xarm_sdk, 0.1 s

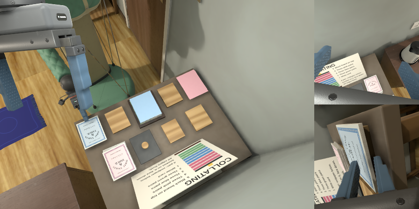R 457 -264 826, 86 -21 -47, -46 12 -88, 24. L 760 -242 1591, 62 -38 -69, -67 -71 -21, 110. Base. Camera 946 -195 1859, -28 25 -93, 64 77 2
right.set_servo_cartesian([457.1, -263.7, 826.5, -118.3, 0.2, -103.8])
right.set_gripper_position(189)
left.set_servo_cartesian([759.7, -241.5, 1590.8, -162.6, -43.9, -55.5])
left.set_gripper_position(850)
base.move(0.0, 0.0, 0.0)

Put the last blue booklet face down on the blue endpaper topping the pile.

right.set_servo_cartesian([464.5, -264.8, 827.1, -118.3, 0.2, -103.7])
left.set_servo_cartesian([759.9, -241.3, 1590.7, -162.6, -43.9, -55.6])
base.move(0.0, 0.1, 0.0)
